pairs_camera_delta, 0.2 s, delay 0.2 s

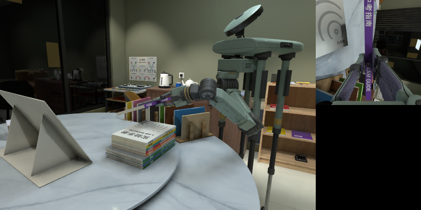R 4 -15 948, -81 20 55, -27 -96 -4, 14. Base. Camera 379, 1 -98 -21

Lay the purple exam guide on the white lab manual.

position x=+51 y=+43 z=-79 rotation rx=+5.2 ry=-2.0 rz=+9.0 grip=-14 | base forward=+0 left=+0 turn_left=+0.0
